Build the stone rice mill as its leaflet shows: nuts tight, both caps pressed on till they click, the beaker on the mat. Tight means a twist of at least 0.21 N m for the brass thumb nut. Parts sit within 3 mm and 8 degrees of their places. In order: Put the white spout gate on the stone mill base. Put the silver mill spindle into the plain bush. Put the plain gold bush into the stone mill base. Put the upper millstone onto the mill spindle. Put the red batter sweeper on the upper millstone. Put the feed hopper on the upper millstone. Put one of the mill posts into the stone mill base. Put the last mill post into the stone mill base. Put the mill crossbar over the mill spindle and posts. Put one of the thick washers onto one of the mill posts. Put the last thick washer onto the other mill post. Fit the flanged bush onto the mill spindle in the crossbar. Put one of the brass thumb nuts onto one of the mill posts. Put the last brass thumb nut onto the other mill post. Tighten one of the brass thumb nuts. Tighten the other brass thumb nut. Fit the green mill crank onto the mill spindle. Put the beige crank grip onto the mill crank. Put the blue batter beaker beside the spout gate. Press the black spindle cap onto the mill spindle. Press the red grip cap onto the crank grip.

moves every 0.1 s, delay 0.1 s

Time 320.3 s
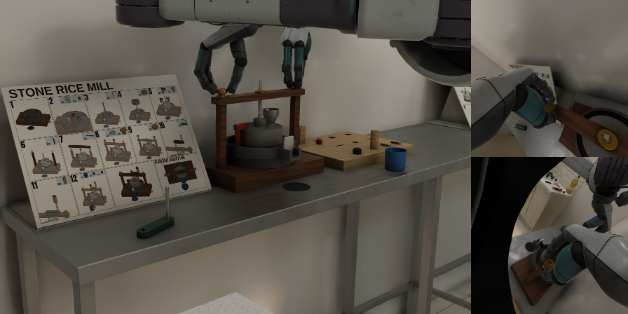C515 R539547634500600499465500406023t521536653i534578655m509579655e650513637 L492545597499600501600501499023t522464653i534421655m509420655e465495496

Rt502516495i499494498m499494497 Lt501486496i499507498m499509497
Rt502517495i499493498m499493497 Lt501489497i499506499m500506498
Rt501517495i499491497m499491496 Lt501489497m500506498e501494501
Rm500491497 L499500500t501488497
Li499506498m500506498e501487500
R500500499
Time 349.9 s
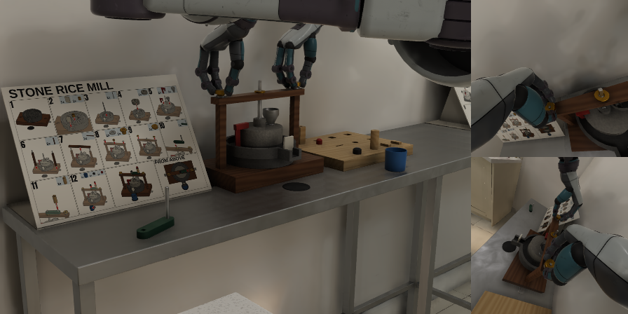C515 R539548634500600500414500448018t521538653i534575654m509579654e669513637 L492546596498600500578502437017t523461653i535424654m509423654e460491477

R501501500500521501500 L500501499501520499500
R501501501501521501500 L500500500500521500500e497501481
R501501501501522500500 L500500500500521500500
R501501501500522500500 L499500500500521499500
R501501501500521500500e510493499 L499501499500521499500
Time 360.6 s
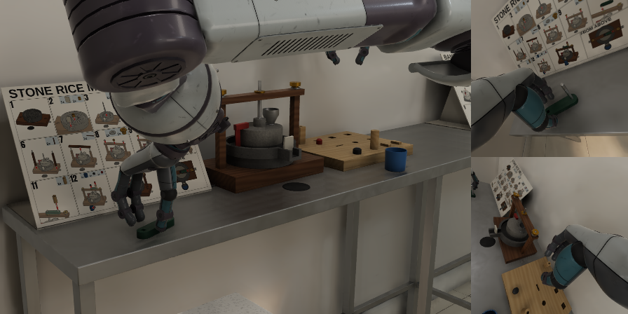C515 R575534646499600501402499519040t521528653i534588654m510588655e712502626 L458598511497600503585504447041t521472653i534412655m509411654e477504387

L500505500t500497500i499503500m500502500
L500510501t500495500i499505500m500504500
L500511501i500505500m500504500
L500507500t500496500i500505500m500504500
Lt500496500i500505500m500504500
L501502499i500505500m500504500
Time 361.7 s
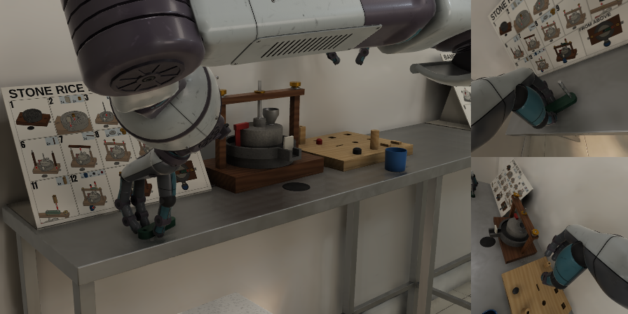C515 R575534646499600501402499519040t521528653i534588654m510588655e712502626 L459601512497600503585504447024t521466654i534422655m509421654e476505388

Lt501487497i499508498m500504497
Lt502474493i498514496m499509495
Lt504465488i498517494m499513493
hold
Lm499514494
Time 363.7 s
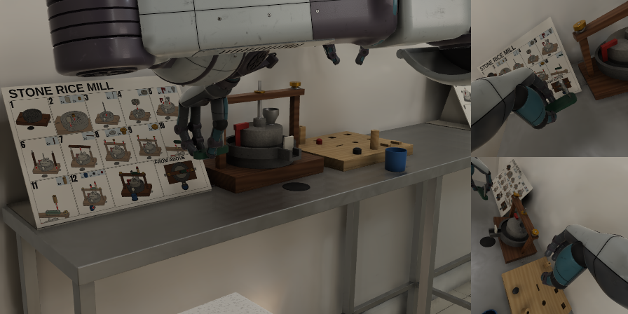C515 R575534646499600501402499519040t521528653i534588654m510588655e712501626 L485570550499600505577504436020t521463653i534423655m509423654e461506421

L529471542500504500500
L529472542501505499500t504469489i497517494e494492554
L529472543501505499500
L528471543501504499500
L528471543501504500500
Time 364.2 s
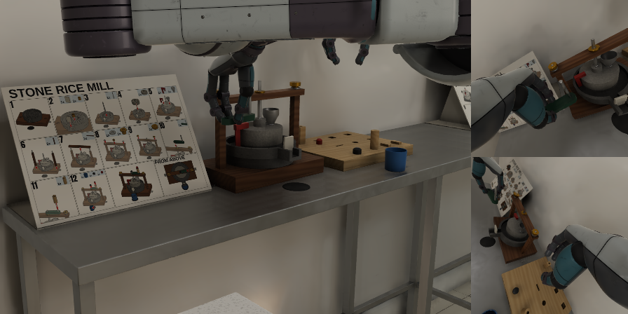C515 R575534646499600501402499519040t521528653i534588654m510588655e712502626 L499556571500600506572504431020t521463653i533423655m509423654e457503447

L529472542501504500500e503487553
L528472542501504499500e506484552
L527471543501504499500e509485552
L524473545501504499500e510487549
L518475548501505500500
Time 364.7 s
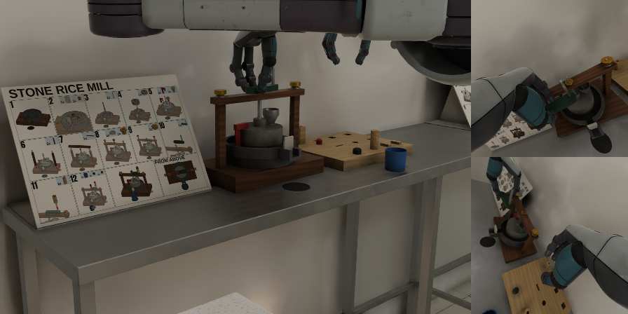C515 R575534646499600501402499519040t521528653i534588654m510588655e712501626 L513542592501600506567504426020t521463653i533423655m509423654e459497474

L512478548501504500500
L507482544501503499500
L503486537502503499500
L501490528e507494518
L500496518
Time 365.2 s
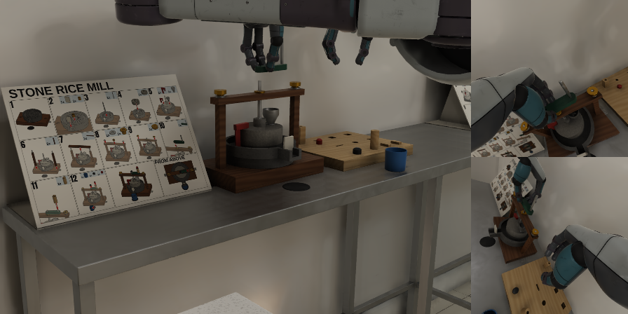C515 R575534647499600501402499519040t521528653i534588654m510588655e712501626 L518533614503600507562504422020t521463653i533423655m509423654e465493495

L500504509501501500500
L500509503
L500508501
L499504500
L500503500
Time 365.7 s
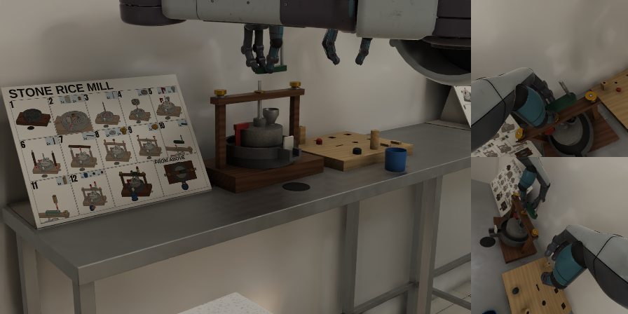C515 R575534646499600501402499519040t521528653i534588654m510588655e712501626 L518535618503600508562504421020t521463653i533423655m509423654e466493498

hold
L500501500
hold
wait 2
L501501500499500501500
L501503501499501502500
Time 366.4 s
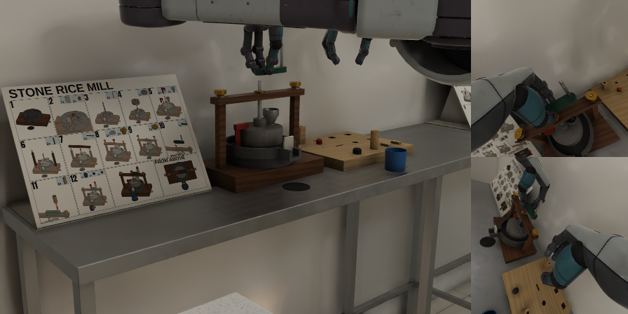C515 R575534646499600501402499519040t521528653i534588654m510588655e712501626 L518536618503600508562504421020t521463653i533423655m509423654e466494498

L501505501
L501506501
L500505500
L500504500
L500504500
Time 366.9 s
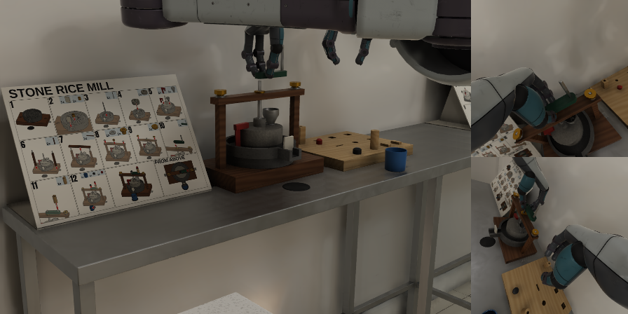C515 R575534646499600501402499519040t521528653i534588654m510588655e712501626 L518538618501600507561505421020t521463653i533423655m509423654e466495499

L500504500
L500503500
L500503500
L500504500
L500505500
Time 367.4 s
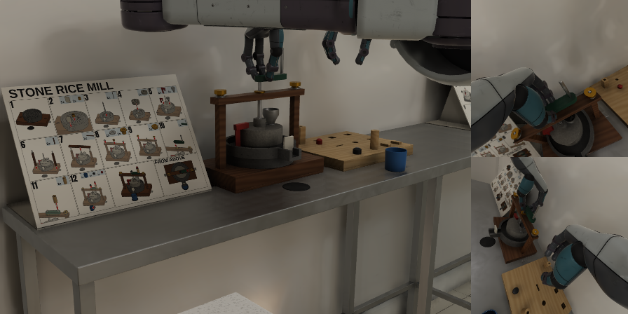C515 R575534646499600501402499519040t521528653i534588654m510588655e712501626 L518540618501600507561505421020t521463653i533423655m509423654e466496499

L500505500
L500506499
L500506499
L500506500t503470489i498518493
L500506500
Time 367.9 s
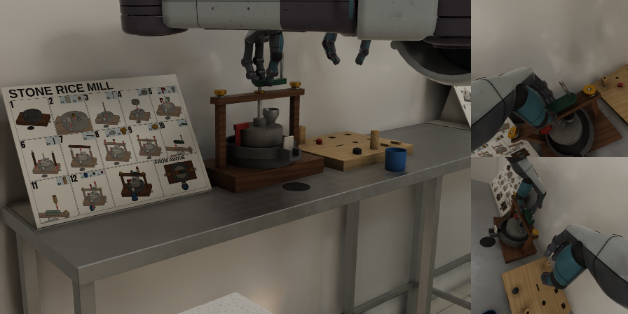C515 R575534646499600501402499519040t521528653i534588654m510588655e712501626 L518543618501600507561505421020t521463653i533423655m509423654e466498498

L500506500e501499501
L500506500
L500505500
L500505500
L500500500
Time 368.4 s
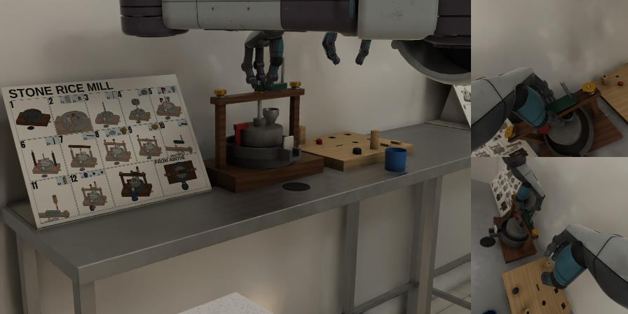C515 R575534646499600501402499519040t521528653i534588654m510588655e712501626 L518546618501600507561505421020t521463653i534424654m509423654e466498498

hold
hold
hold
hold
hold
Lt504471490i497516494
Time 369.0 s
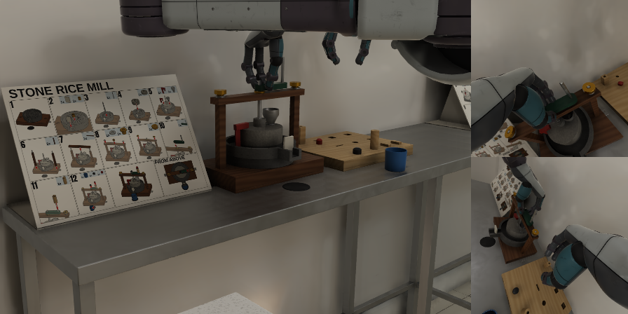C515 R575534646499600501402499519040t521528653i534588654m510588655e712501626 L518546618501600507561505421020t521463653i534424654m509423654e466498498

Lt502486496i498508497m499507497
L500500500t500501500i501500500m500501500
L500499500i500499500m500499500
hold
Lt500499500i500499500m500498500
Lt500500499i500499500m500498500
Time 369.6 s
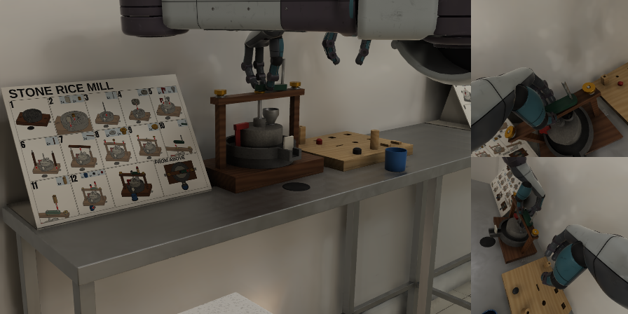C515 R575534646499600501402499519040t521528653i534588654m510588655e712501626 L518545618501600507561505421024t521466653i535422655m509422654e466498498

Lt500504500i500494500m500494500
Lt500508500i500489500m500492500
Li499491500m500493500
Lt501503500i499495500
Rt500499500 Lm500498500
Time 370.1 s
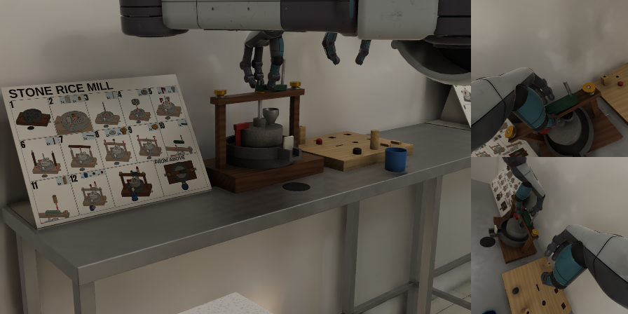C515 R575534646499600501402499519040t521528653i534588654m510588655e712501626 L518545618501600507561505421039t521472653i535412655m509414654e466498498

R504507502t500501500m499499500 L500494500
R510517504500501500500t500505500i500498500m499497499 L500483500500501500500
R519530507500501501500t500501500i500499500m500499500 L497478494501502501500
R526541509500502501500t500503500i500498500m500498500 L493481484503503501500
R531548511500502501500t500498500i500500501m500501500 L488487470505505502500e485497459
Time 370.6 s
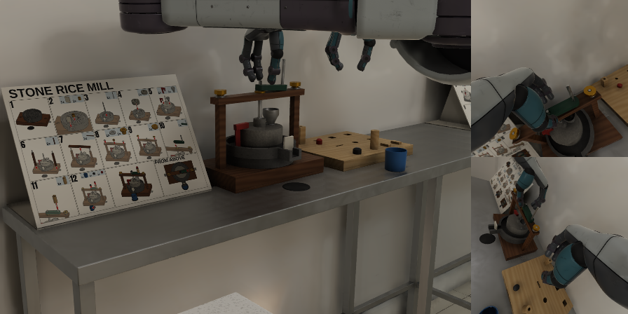C515 R578540648499600501402499519036t521530653i534587654m509586654e716503624 L518540618501600507560505420040t522472653i534411655m509412654e466496497

R531550511501502501500 L482490458508508503500e481500439
R531550511501502502500m500501500 L477492449510511504500e482504425
R531550510501502502500i500500499 L475493445510511503500e484508414
R527547509500502501500i500500499 L476493445510511503500e490510411
R521540508 L476493446510511503500e497508407
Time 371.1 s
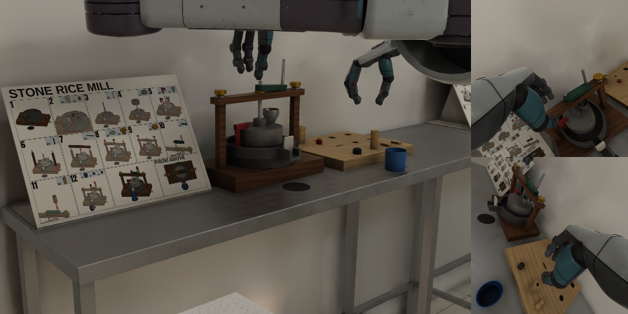C515 R592562653497600501403496523038t521529653i534587655m509587654e730506615 L510535601497598519549518415040t522472653i534411655m509412654e458497467

R513532506500501500500 L477493448510511503500e504504407
R506525503 L477494451509511503500
R501517500 L481496458508509502500
R500509500 L484496466507507501500
R500504501 L489497475505506501500
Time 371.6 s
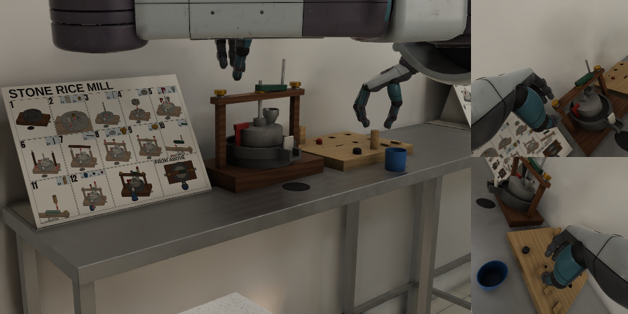C515 R599580656496600501403496524038t521529653i534587654m509587654e733508612 L498531574496593538530537412040t522472653i534411655m509412654e460500424

L492499482503504501500
L495499490
hold
L499500500500501499500
hold
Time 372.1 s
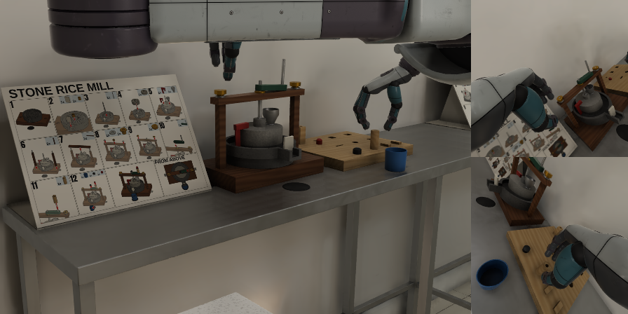C515 R599581656496600501403496524038t521529653i534587654m509587654e733508613 L494530566497590543524542413040t522472653i534411655m509412654e465500410

L500500500500500500500
R500500500 L500500500
hold
hold
hold
hold
